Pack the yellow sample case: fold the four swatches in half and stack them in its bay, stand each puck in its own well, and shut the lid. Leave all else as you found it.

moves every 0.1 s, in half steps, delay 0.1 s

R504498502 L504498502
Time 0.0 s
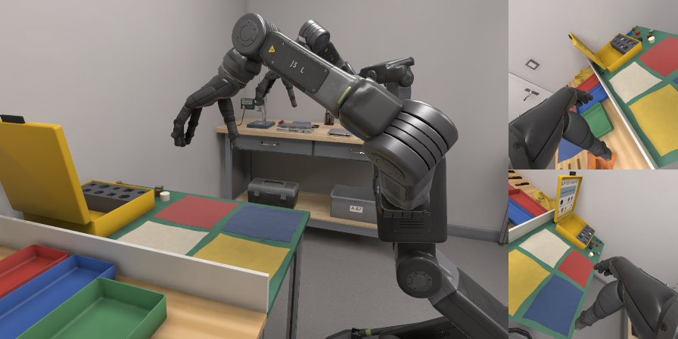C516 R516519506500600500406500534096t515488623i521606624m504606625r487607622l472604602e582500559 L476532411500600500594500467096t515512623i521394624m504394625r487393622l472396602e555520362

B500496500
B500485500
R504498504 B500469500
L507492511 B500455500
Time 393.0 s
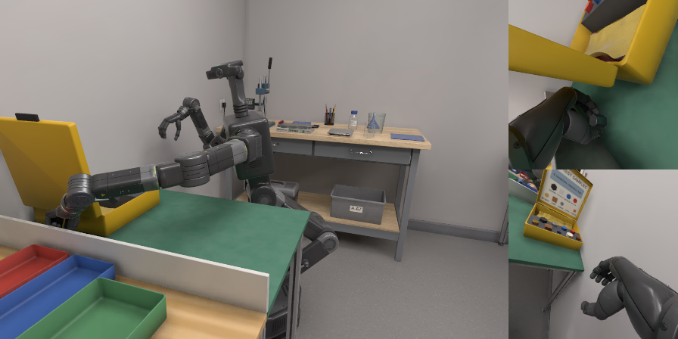C516 R391579659486596477427474436048t515515624i521578625m504579625r487579621l473581609e439603721 L356622466476596482568503427021t515472625i524437626m506435626r490460566l478461560e454566478

Lt501486496i499505498m500505498r500500497l501500497
hold
Lt501487496i499507498m500507497r500500497l501499497
Lr500500497
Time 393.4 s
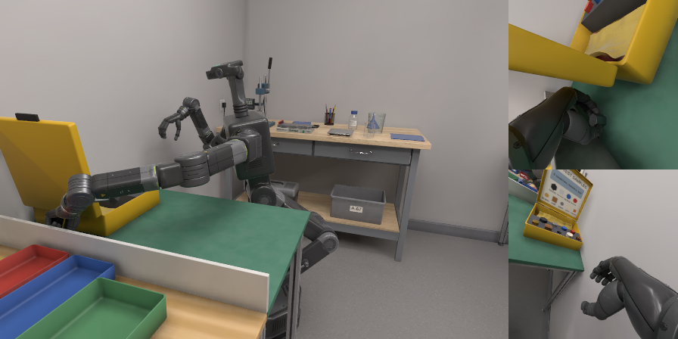C516 R391579659486596477427474436048t515515624i521578625m504579625r487579621l473581609e439603721 L356622466476596482568503427019t515470624i524436626m507436625r490460562l479460555e454566478

Lm499507498l501500498
Lr500500497l500500498
L502494500
L508486499i499507498r500499497l500500498
L514476497
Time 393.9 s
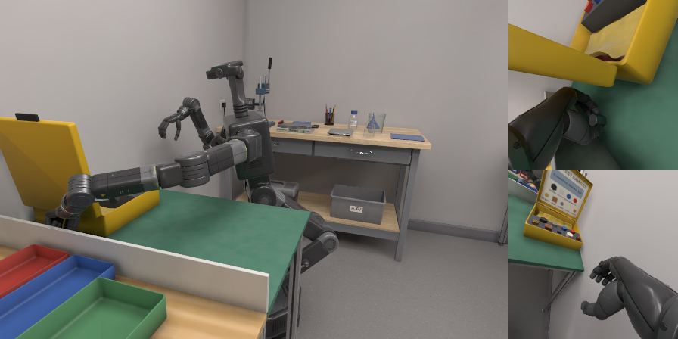C516 R391579659486596477427474436048t515515624i521578625m504579625r487579621l473581609e439603721 L356622466476596482568503427019t515470624i524436626m506436626r490460559l479460553e454566478

L523474494t501490498m500505498l500499498
L525478494t501492498i499505499r499499499
L529484493t500491497
L533486491t500489497m500506497r499499499l500499499
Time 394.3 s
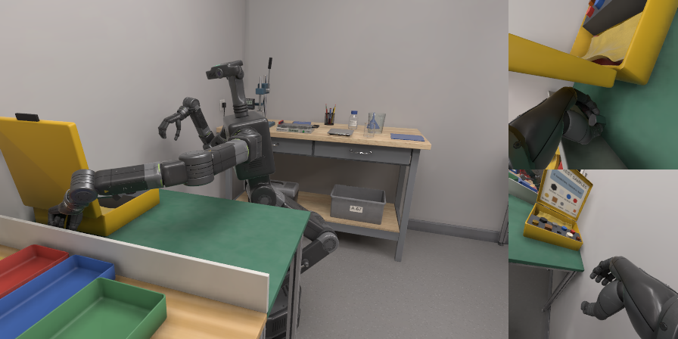C516 R391578659486596477427474436048t515515624i521578625m504579625r487579621l473581609e439603721 L360618464476595482568503427018t516470624i524438625m506436626r490459557l478459552e460564475

L539488488t500488497i499505499r500499499e536490484
L542488486e538490484
L544490486r500499499e538496484
L546490487m500507498e544496486
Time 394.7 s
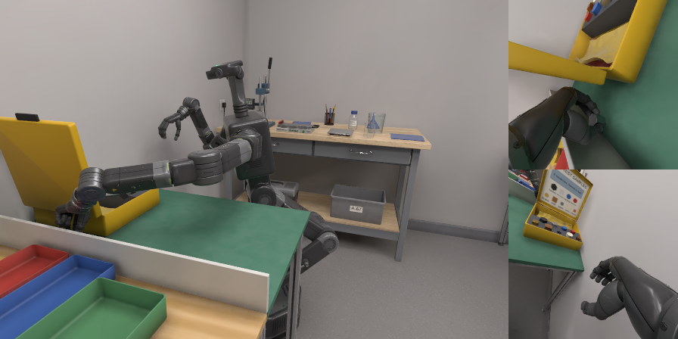C516 R391579659486596477427474436048t515515624i521578625m504579625r487579621l473581609e439603721 L368616462476595482568503427017t516469624i523438626m506436625r490458556l478458551e468563471

L544488486
L543484488
L545482495
L546474501
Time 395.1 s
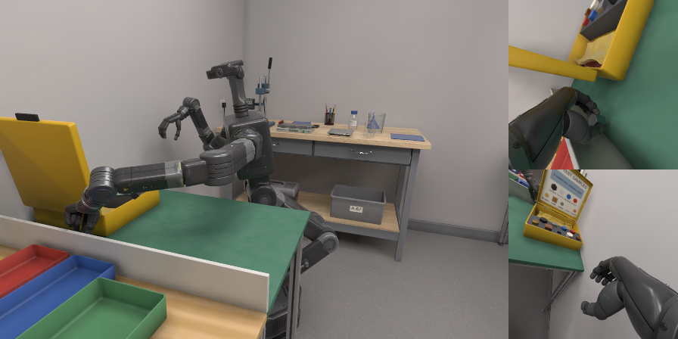C516 R391578659486596477427474436048t515515624i521578625m504579625r487579621l473581609e439603721 L377615459476595482568503427017t516469624i523438626m506436626r490457556l478458551e477562469

L548468507
L549464513
L546464521
L540464526t499489496
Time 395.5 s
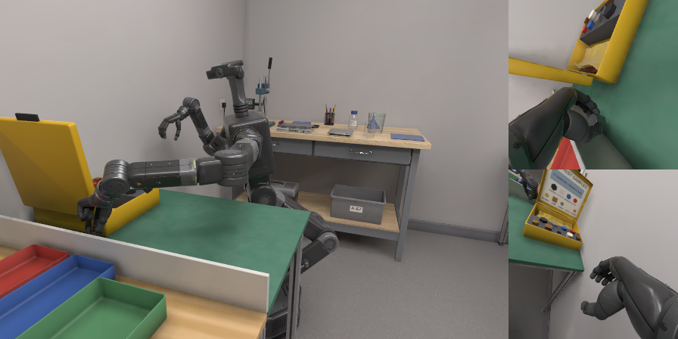C516 R391578659486596477427474436048t515515624i521578625m504579625r487579621l473581609e439603721 L386609460476595482568503427017t516469624i523438626m506436626r490457556l478458551e488561467

L531466531
L522466536502504500500
L520470544502506498500
L521468550500508500500
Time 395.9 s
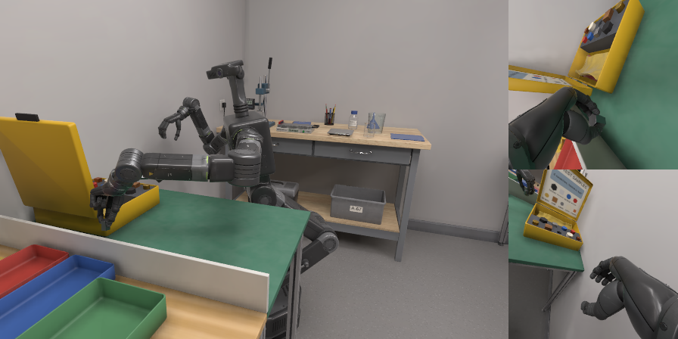C516 R391578659486596477427474436048t515515624i521578625m504579625r487579621l473581609e439603721 L392602467476596483567504426017t515469624i523438626m506436626r490457556l478458551e493561467

L523470555500510500500
L523472555500510500500
L521478554500510500500
L519484554500512500500
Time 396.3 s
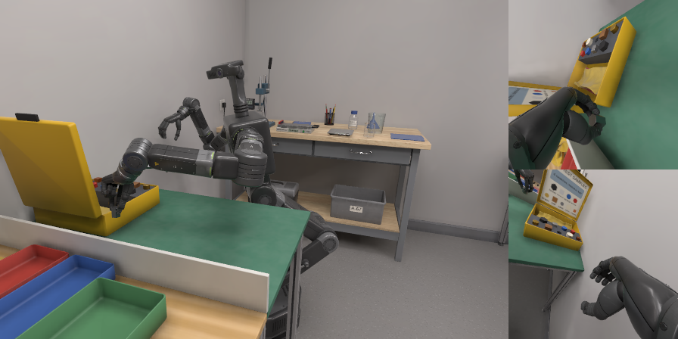C516 R391578659486596477427474436048t515515624i521578625m504579625r487579621l473581609e439603721 L396597478475596484562503422017t515469624i523438626m506436626r490457556l478458551e497561467

L516490556500512500500
L512494558502510500500
L506496559502510500500
L500496560500510498500
